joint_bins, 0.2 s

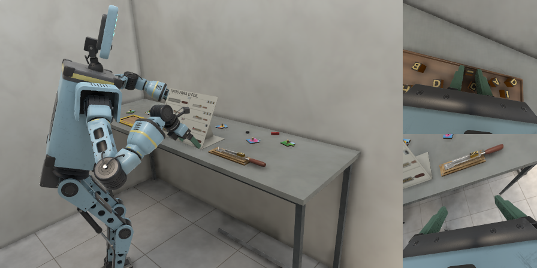R joints 8 56 29 138 -115 86 13, 399 -390 172, 58 16 -79, 27 -96 0, 110. L joints 107 40 -115 67 -132 48 86, 707 420 35, 59 34 -73, 50 -86 1, 27. Torso joints 443. Base. Camera -37 -1592 701, 35 86 -36, 91 -40 -6

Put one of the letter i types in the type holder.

128 128 128 128 128 128 128 255 128 128 128 128 128 128 128 19 128 128 128 128
